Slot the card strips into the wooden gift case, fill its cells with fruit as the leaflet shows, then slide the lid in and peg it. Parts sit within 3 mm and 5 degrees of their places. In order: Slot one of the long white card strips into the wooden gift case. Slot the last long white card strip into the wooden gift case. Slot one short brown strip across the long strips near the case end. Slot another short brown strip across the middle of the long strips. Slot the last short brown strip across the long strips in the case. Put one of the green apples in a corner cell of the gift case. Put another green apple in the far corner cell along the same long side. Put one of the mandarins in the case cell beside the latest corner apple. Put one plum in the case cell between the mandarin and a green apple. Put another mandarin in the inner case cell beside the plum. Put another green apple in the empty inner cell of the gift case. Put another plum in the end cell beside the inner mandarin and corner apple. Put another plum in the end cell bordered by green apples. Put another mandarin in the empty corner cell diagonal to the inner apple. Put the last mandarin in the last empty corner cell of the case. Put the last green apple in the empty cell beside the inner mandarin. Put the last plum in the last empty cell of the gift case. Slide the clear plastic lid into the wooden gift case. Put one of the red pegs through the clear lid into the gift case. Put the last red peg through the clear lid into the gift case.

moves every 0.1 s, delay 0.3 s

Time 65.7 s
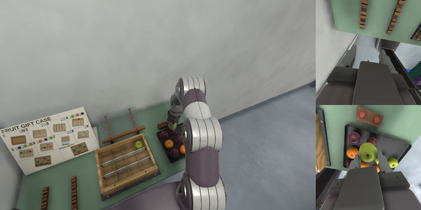C547 R521694385500600501563499578052e526582342 L375686256501600500592500540070e399562250

R447499475499496501500
R447500475499496501500
R447500475500495501500
R447500476500495501500
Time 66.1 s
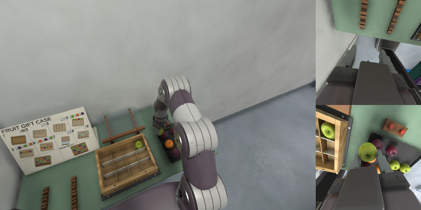C547 R498694374500600501557499582052e512579337 L375686256501600500592499540070e399562250

R446500476499495501500
R446500476499495501500
R447499475500495501500
R447499476500495501500
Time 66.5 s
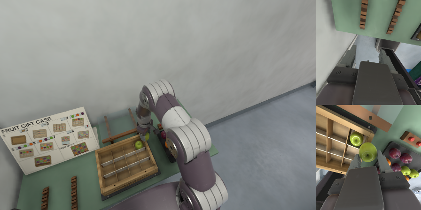C547 R476695365500600501552499585052e498579331 L375686256501600500592499540070e399562250

R446500476500495501500
R446500476499495501500
R446499476500495501500e470511484 Le501500500
R446499475500495501500e471513483
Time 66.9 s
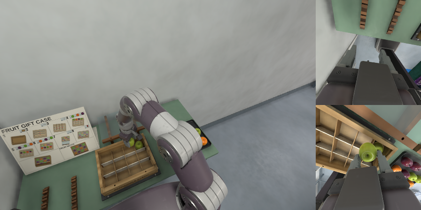C547 R454695355501600501546499589052e485581324 L375686256501600500592499540070e399562250

R449500476500495501500e474517484
R457500480499496501500e480518486
R468499485500497502500e486513490
R482499492e492508495
